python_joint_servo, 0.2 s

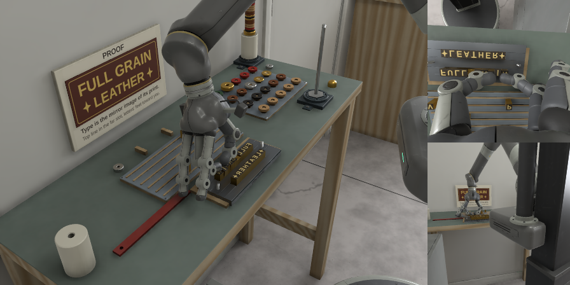R joints 7 35 18 103 -19 67 -79, 532 99 38, -26 13 -96, 35 94 3, 7, tips 0 -18 157, 30 111 168, 0 12 160, -30 101 174. Torso joints 803. Base. Camera 333 833 631, 23 -79 -57, -97 -26 -3
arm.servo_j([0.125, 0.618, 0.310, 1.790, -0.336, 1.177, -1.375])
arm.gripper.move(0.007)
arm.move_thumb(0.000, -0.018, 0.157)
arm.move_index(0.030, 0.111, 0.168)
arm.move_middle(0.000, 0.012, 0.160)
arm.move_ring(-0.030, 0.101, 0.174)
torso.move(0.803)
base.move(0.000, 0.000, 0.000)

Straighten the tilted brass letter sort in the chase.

arm.servo_j([0.126, 0.618, 0.310, 1.792, -0.335, 1.174, -1.375])
arm.gripper.move(0.005)
arm.move_index(0.030, 0.112, 0.168)
